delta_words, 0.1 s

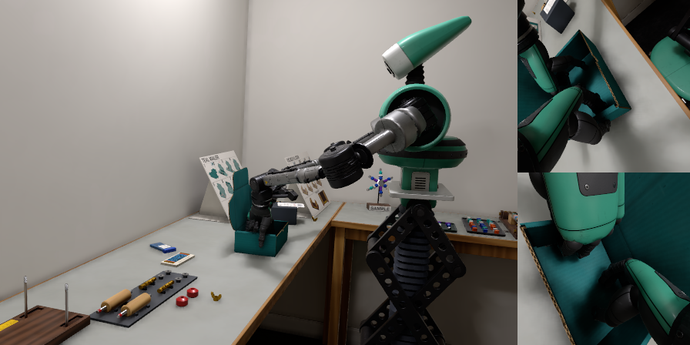R 38 467 1697, 26 96 12, -92 28 -28, 42, tips 15 18 124, 24 75 125, 6 75 126, -10 40 66, -21 39 60. L 29 452 1560, -12 96 -24, -15 -26 -95, 5, tips 16 -44 121, 23 -63 123, 6 -65 122, -10 -43 54, -22 -42 51. Base. Camera 1292, 1 14 99, 100 -5 0

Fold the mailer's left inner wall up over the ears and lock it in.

R right 5 down 20 away 3 tipaway 2 tipright 3 open 11t500500500i503521500l500500500 L left 1 down 18 near 7 tipnear 3 tipright 2 close 5t502485494i499507499m499505499r499501502l501500500 B500500500
